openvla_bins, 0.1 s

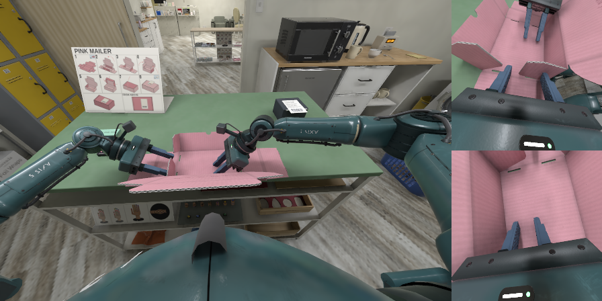R -29 61 517, -62 59 51, -10 -71 70, 30. L -190 44 493, 84 35 41, 5 71 -70, 60. Base. Head -4 45. Camera 1289, 0 -70 -71

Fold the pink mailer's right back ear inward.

128 128 128 128 128 128 70 143 132 124 128 128 128 139 128 128 128 128 128
